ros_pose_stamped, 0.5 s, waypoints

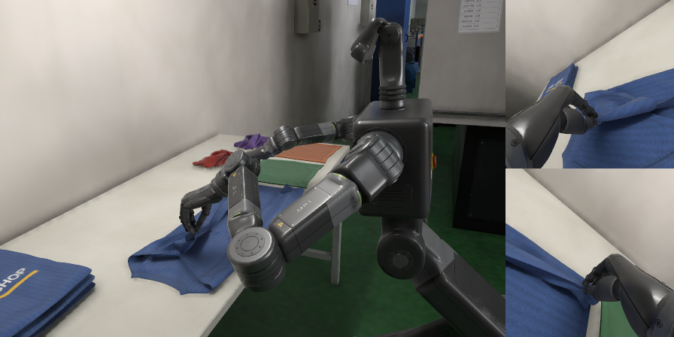R 555 -241 847, 24 0 -97, 97 -2 24, 0, tips 12 42 125, 21 53 126, 1 51 126, -12 47 122, -27 49 110. L 493 250 887, 17 6 -98, -92 -34 -18, 0, tips 15 -39 125, 22 -50 126, 8 -50 126, -12 -47 122, -28 -49 109. Base. Camera -68 1110 1405, 38 -86 -33, -92 -40 -3
right_pose: {position: {x: 0.5553, y: -0.2411, z: 0.8465}, orientation: {x: 0.707, y: 0.696, z: 0.087, w: 0.087}}
right_gripper: {position: 0.0000}
right_thumb: {thumb_x: 0.0125, thumb_y: 0.0418, thumb_z: 0.1250}
right_index: {index_x: 0.0213, index_y: 0.0529, index_z: 0.1261}
right_middle: {middle_x: 0.0011, middle_y: 0.0511, middle_z: 0.1262}
right_ring: {ring_x: -0.0125, ring_y: 0.0471, ring_z: 0.1218}
right_little: {little_x: -0.0273, little_y: 0.0494, little_z: 0.1096}
left_pose: {position: {x: 0.4925, y: 0.2496, z: 0.8870}, orientation: {x: -0.818, y: 0.568, z: -0.054, w: 0.074}}
left_gripper: {position: 0.0000}
left_thumb: {thumb_x: 0.0148, thumb_y: -0.0391, thumb_z: 0.1254}
left_index: {index_x: 0.0223, index_y: -0.0504, index_z: 0.1257}
left_middle: {middle_x: 0.0083, middle_y: -0.0503, middle_z: 0.1255}
left_ring: {ring_x: -0.0124, ring_y: -0.0471, ring_z: 0.1219}
left_little: {little_x: -0.0276, little_y: -0.0491, little_z: 0.1095}
base: {forward: 0.0000, left: 0.0000, turn_left: 0.000}

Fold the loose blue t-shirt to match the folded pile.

right_pose: {position: {x: 0.5500, y: -0.2414, z: 0.8325}, orientation: {x: 0.706, y: 0.696, z: 0.091, w: 0.091}}
right_thumb: {thumb_x: 0.0213, thumb_y: 0.0853, thumb_z: 0.0997}
right_index: {index_x: 0.0189, index_y: 0.0287, index_z: 0.1141}
right_middle: {middle_x: 0.0056, middle_y: 0.0372, middle_z: 0.1184}
right_ring: {ring_x: -0.0125, ring_y: 0.0473, ring_z: 0.1218}
right_little: {little_x: -0.0272, little_y: 0.0494, little_z: 0.1096}
left_pose: {position: {x: 0.4568, y: 0.2495, z: 0.8410}, orientation: {x: -0.858, y: 0.508, z: -0.038, w: 0.063}}
left_thumb: {thumb_x: 0.0212, thumb_y: -0.0841, thumb_z: 0.0995}
left_index: {index_x: 0.0181, index_y: -0.0264, index_z: 0.1139}
left_middle: {middle_x: 0.0046, middle_y: -0.0376, middle_z: 0.1184}
left_ring: {ring_x: -0.0124, ring_y: -0.0474, ring_z: 0.1219}
left_little: {little_x: -0.0275, little_y: -0.0491, little_z: 0.1095}
base: {forward: 0.0002, left: 0.0000, turn_left: 0.000}
